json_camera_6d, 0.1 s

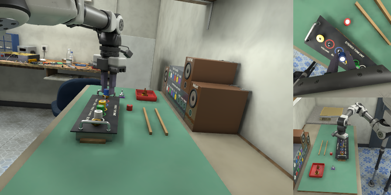R -139 -26 643, -11 96 27, 86 23 -45, 23. Base. Camera 272, 12 -95 -27
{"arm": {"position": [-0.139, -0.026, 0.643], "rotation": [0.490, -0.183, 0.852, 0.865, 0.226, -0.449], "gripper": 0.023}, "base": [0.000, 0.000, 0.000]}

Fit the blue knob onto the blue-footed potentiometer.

{"arm": {"position": [-0.155, -0.030, 0.639], "rotation": [0.489, -0.177, 0.854, 0.864, 0.232, -0.447], "gripper": 0.000}, "base": [0.000, 0.000, 0.000]}
